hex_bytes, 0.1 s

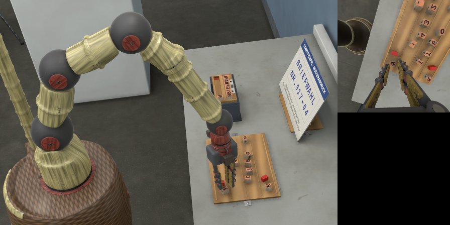R 21 1327 1174, 0 100 0, 90 0 44, 26. Camera 1385, -8 64 76, 99 13 0

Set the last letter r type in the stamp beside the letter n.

8017F784D8007FF7E4CD6
